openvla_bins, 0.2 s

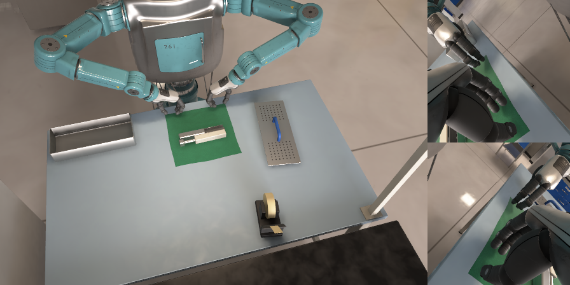R -167 -124 1410, 2 57 82, 97 -20 11, 28, tips 15 25 124, 21 68 125, 4 69 125. L 22 -162 1436, 0 57 82, 97 -19 13, 28, tips 15 -25 124, 21 -68 126, 4 -68 125. Base. Camera 1935, -1 -57 -82

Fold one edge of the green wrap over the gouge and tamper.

127 133 136 126 127 129 76 128 128 128 128 128 128 128 128 128 128 134 135 128 128 128 74 128 128 128 128 128 128 128 128 128 128 128 128
